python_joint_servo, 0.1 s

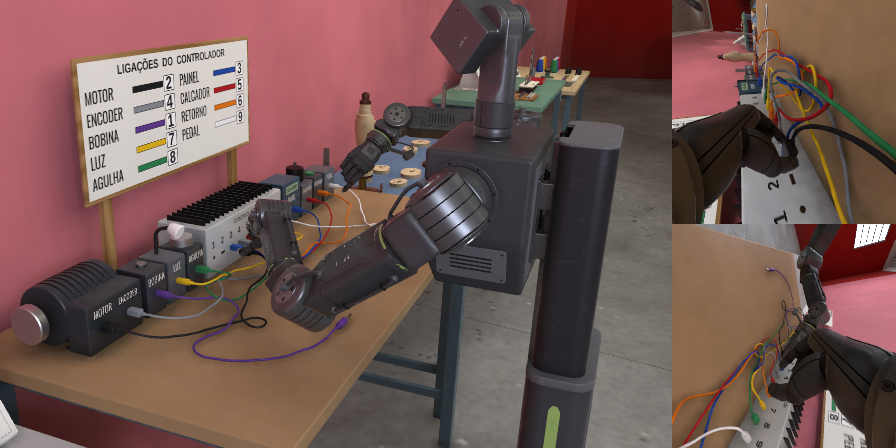R joints 116 95 -115 109 126 -57 -104, 450 -369 170, 58 5 -81, -9 100 0, 14, tips 12 21 104, 13 58 105, 6 36 62, -8 34 55, -18 33 50. L joints 47 -1 -54 76 29 -49 -49, 603 -147 55, 71 -2 -71, 1 100 -3, 9, tips 12 -24 105, 13 -54 105, 6 -38 52, -9 -36 47, -18 -36 43. Torso joints 708. Base. Camera -153 1185 652, 36 -87 -33, -92 -38 2
right.servo_j([2.025, 1.653, -2.012, 1.907, 2.197, -0.995, -1.809])
right.gripper.move(0.014)
right.move_thumb(0.012, 0.021, 0.104)
right.move_index(0.013, 0.058, 0.105)
right.move_middle(0.006, 0.036, 0.062)
right.move_ring(-0.008, 0.034, 0.055)
right.move_little(-0.018, 0.033, 0.050)
left.servo_j([0.824, -0.021, -0.939, 1.326, 0.513, -0.855, -0.852])
left.gripper.move(0.009)
left.move_thumb(0.012, -0.024, 0.105)
left.move_index(0.013, -0.054, 0.105)
left.move_middle(0.006, -0.038, 0.052)
left.move_ring(-0.009, -0.036, 0.047)
left.move_little(-0.018, -0.036, 0.043)
torso.move(0.708)
base.move(0.000, 0.000, 0.000)

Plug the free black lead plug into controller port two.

right.move_thumb(0.013, 0.021, 0.104)
right.move_index(0.012, 0.057, 0.105)
right.move_ring(-0.008, 0.033, 0.055)
right.move_little(-0.018, 0.033, 0.049)
left.servo_j([0.855, -0.019, -0.934, 1.243, 0.573, -0.803, -0.914])
left.gripper.move(0.000)
left.move_thumb(0.013, -0.038, 0.101)
left.move_index(0.015, -0.042, 0.101)
left.move_middle(0.006, -0.038, 0.053)
left.move_ring(-0.009, -0.037, 0.046)
